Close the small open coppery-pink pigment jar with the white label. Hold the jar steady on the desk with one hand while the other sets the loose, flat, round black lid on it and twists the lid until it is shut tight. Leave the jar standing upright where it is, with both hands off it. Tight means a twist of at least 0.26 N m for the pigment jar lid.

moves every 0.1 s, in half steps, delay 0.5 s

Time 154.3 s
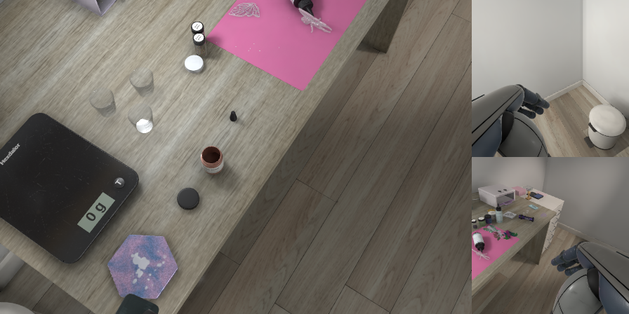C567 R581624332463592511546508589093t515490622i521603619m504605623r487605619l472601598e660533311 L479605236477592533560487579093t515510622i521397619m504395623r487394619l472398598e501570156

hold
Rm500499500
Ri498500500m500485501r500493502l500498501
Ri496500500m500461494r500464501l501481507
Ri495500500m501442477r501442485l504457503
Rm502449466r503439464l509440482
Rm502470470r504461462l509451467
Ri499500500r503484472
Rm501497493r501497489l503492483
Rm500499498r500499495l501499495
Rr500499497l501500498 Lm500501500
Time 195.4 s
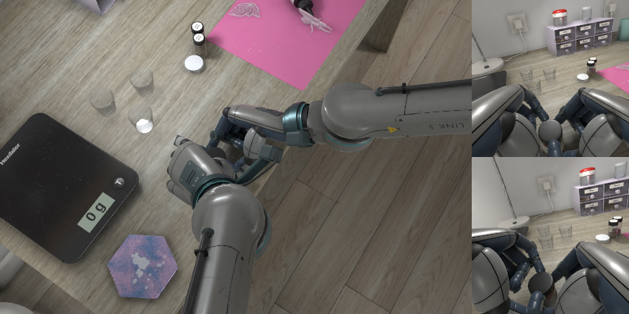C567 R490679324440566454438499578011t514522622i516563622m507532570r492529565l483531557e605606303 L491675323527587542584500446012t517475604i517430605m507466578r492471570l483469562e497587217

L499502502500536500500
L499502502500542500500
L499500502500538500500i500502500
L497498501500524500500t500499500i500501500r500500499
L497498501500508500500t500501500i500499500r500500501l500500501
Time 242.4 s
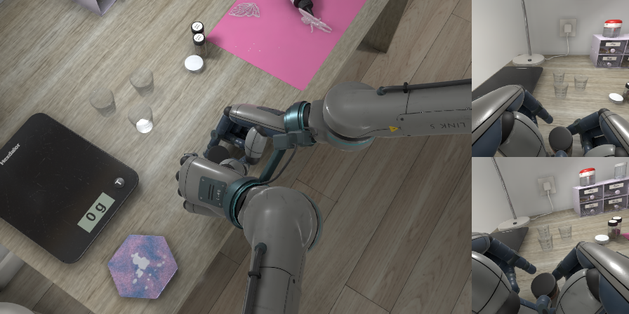C567 R490679324440565454438498578010t512523622i516563622m507533570r492529564l483531556e605606303 L489672321505581559599503487025t515484617i515424623m506464587r492468578l482468571e504613206

hold
hold
hold
hold
hold
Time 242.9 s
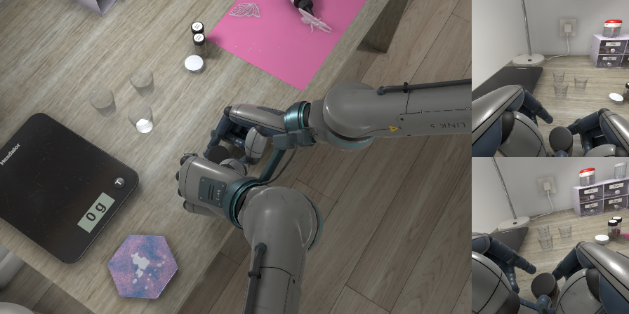C567 R490679325440565454438498578010t512523622i516563622m507533570r492529564l483531556e605606303 L489672321505581559599503487025t515484617i515424623m506464587r492468578l482468571e504613206

hold
hold
hold
hold
hold
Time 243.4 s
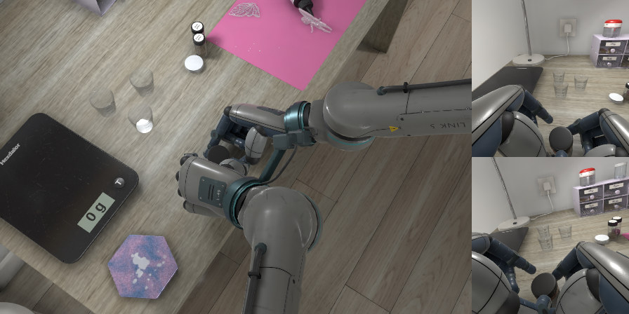C567 R490679325440565454438498578010t512523622i516563622m507533570r492529564l483531556e605606303 L489672321505581559599503487025t515484617i515424623m506464587r492468578l482468571e504613206

hold
hold
hold
hold
hold
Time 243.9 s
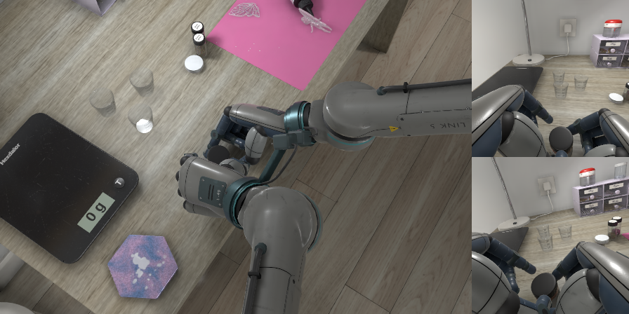C567 R490679325440565454438498578010t512523622i516563622m507533570r492529564l483531556e605606303 L489672321505581559599503487025t515484617i515424623m506464587r492468578l482468571e504613206

hold
hold
hold
hold
hold
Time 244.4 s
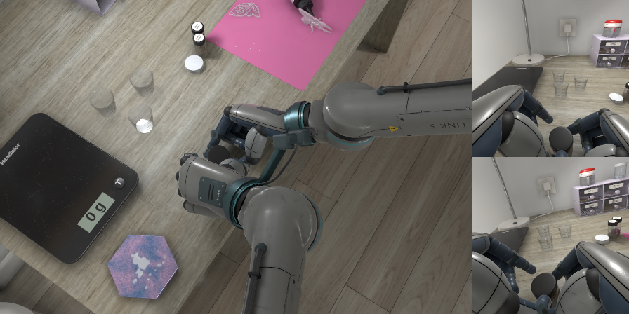C567 R490679325440565454438498578010t512523622i516563622m507533570r492529564l483531556e605606303 L489672321505581559599503487025t515484617i515424623m506464587r492468578l482468571e504613206

hold
hold
hold
hold
hold
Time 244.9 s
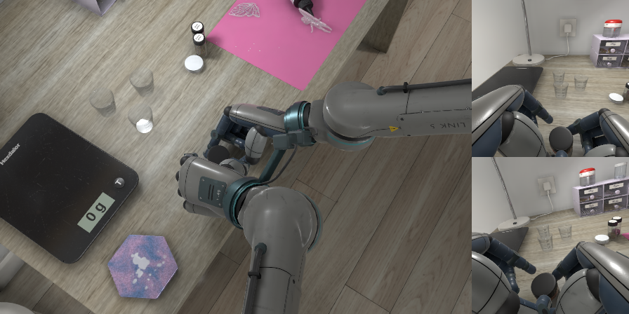C567 R490679325440565454438498578010t512523622i516563622m507533570r492529564l483531556e605606303 L489672321505581559599503487025t515484617i515424623m506464587r492468578l482468571e504613206

hold
hold
hold
hold
hold
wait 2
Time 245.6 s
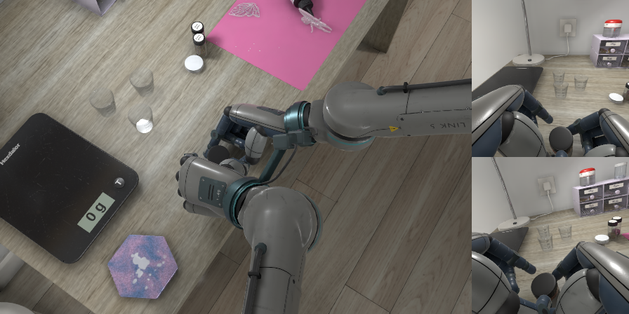C567 R490679325440565454438498578010t512523622i516563622m507533570r492529564l483531556e605606303 L489672321505581559599503487025t515484617i515424623m506464587r492468578l482468571e504613206

hold
hold
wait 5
L505500504499510497500
L505496504499520497500t499513504i500501500
L504496506500528496500t500508504i501507499m500501498r500501498l501500499
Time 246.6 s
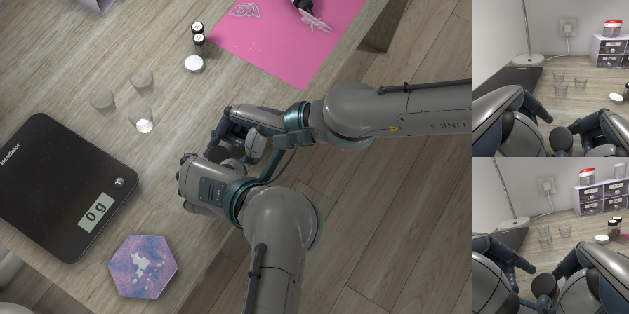C567 R490679325440565454438498578010t512523622i516563622m507533570r492529564l483531556e605606303 L489672321505581559599503487025t515484617i515424623m506464587r492468578l482468571e504613206

Rt504521494i503481494 L506498507498534495500t500502503i500497500m500500501r500501500l501500500
Rt504515496i502489497m500500503r499500502l501500503 L507502508498534495500t500498502m500500501e493490492
Rt503502499i500505500m500501507r500499506l500500505 L505502509500530496500t500506501i500498500m500500501
R501502503t502493500i499515501m499501512r499501509l500500510 L502502505502520496500t500504501i500498500
R505500504t502491500i499517500m499503513l499501511 Lt500502500
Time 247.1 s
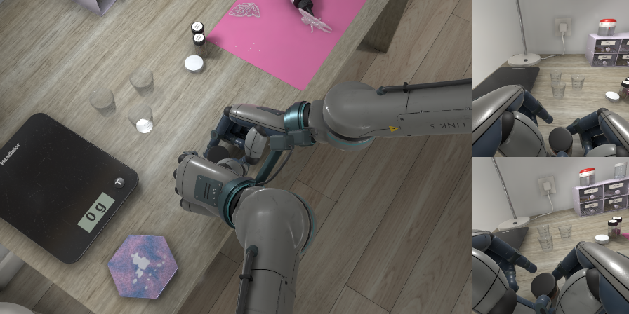C567 R490679324440565454438498578010t512523622i516563622m507533570r492529564l483531556e605606303 L489671321509581558598502481027t515486619i515424623m506464587r492468578l482468571e503612205

R506500505t502491501r500501505
Rt502494501i500505500m500503504r500501503l499501505 Lt499500500
Rt500499500m500501502r500501502
Rt500505500i500499500r499502502l500501502
Rm500500501 Lt500499500
